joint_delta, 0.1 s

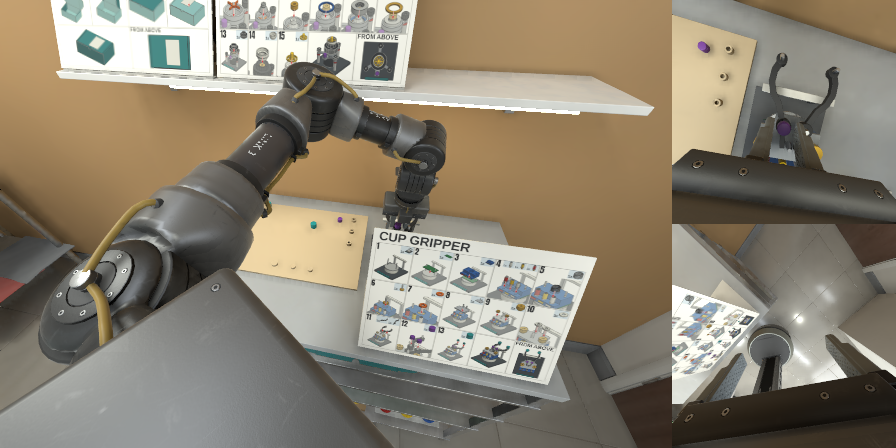R joints 134 30 -119 93 -84 36 145, 528 -288 376, 0 0 -100, 0 -100 0, 110. L joints 103 27 -117 90 -71 -6 7, 617 284 133, 24 17 -96, 56 -83 0, 27. Torso joints 818. Base. Head 44 44. Camera 110 57 637, 52 49 -70, 69 -73 0

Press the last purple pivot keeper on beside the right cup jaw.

R501500501501500500501500 L522513508522482510505500 B500500500
